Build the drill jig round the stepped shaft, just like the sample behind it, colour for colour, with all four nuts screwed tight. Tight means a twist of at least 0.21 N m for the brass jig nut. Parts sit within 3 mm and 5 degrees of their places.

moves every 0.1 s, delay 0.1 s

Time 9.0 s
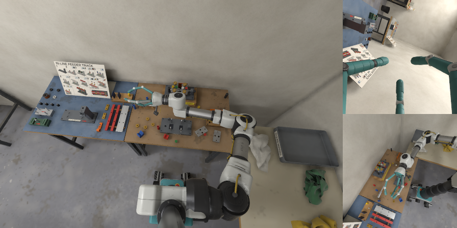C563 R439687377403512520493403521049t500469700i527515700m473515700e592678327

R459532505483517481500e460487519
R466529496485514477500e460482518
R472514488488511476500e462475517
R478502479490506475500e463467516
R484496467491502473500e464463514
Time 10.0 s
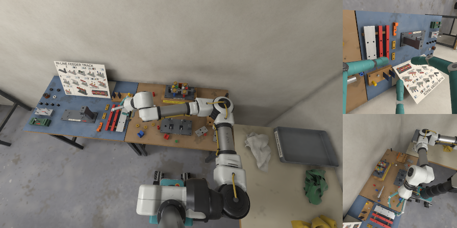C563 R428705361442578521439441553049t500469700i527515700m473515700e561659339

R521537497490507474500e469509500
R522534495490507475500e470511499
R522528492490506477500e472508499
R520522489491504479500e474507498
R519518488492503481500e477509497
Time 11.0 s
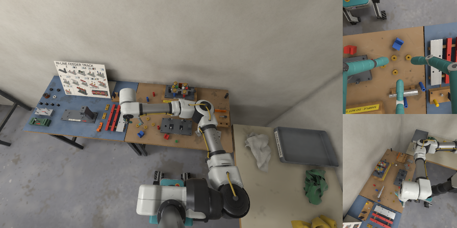C563 R448726353495600502427495568049t500469700i527515700m473515700e542666337

R505502494498500495500
hold
hold
hold
hold
R498505499
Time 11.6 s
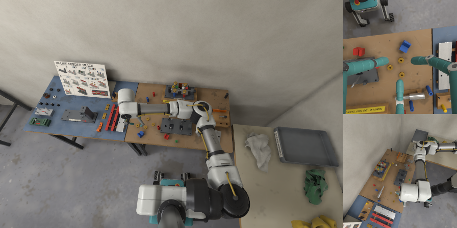C563 R450726351500600500427500568049t500469700i527515700m473515700e540666337

R496513500
R493528501
R491541502
R489555503
R489563503
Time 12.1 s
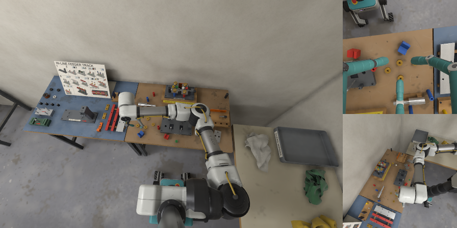C563 R448739352500600500427500568049t500469700i527515700m473515700e538673335

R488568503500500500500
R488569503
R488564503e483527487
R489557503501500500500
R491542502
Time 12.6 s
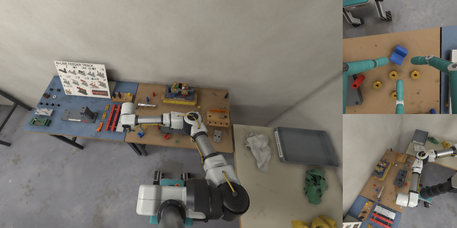C563 R443768354501600499427501568049t500469700i527515700m473515700e531686329

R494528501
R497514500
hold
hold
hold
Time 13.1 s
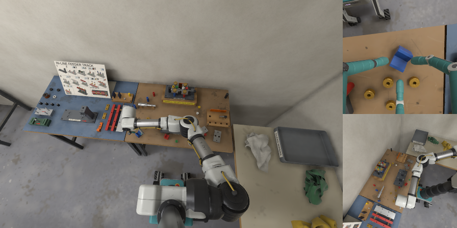C563 R442775355500600500427500568049t500469700i527515700m473515700e528689327

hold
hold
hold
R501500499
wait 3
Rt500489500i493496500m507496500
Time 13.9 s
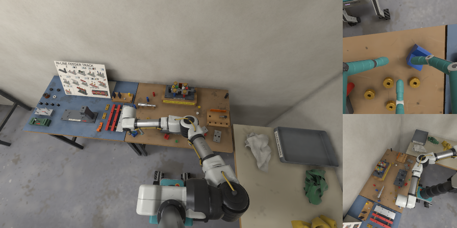C563 R442775355500600500427500568049t500469700i527515700m473515700e529689327

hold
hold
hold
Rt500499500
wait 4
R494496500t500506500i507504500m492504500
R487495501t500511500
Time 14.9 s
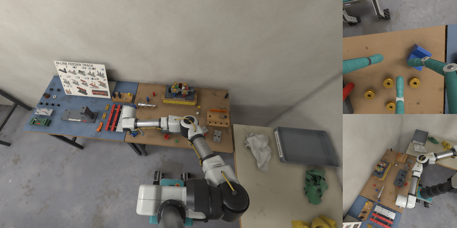C563 R442775355500600500427500568046t500458700i520512700m480512700e528689327

R475495502500499500500t500503499i501501499m499501499
R466497502t500501500i502501500m498501500
R468500502t500501500i501500500m500501500
R478501501501499500500t500507499i496498499m504498499
Rt500511498i489494497m511494497e488503493
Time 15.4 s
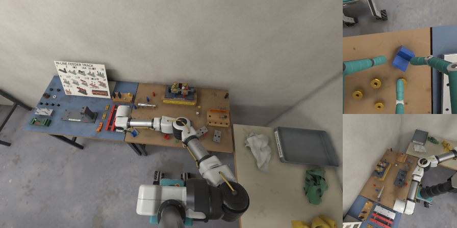C563 R431775356501600499426501568050t500466699i526515699m474515699e515687323

Rt500501500i502501500m498501500
R500499499
Rm492504502
R500499499t500499501i503502501
hold
